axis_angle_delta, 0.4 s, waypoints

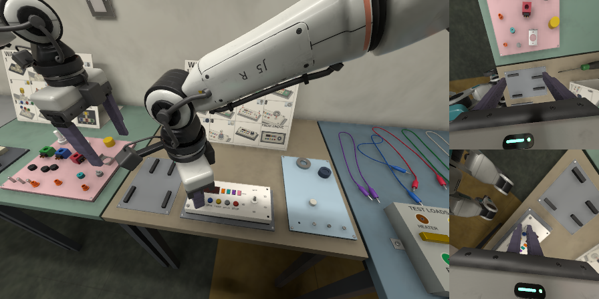R 361 76 77, 1 0 -100, 89 46 1, 14. L 462 305 148, 0 0 -100, 99 -10 0, 101. Base. Camera 151 3 452, 71 3 -70, 4 -100 0

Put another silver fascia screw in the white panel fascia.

right position: -0.6 -7.3 0.3; rotation: -0.01 0.01 1.00 34.6; gripper: 1.7
left position: 0.0 0.0 0.0
base: 0.0 0.0 0.0
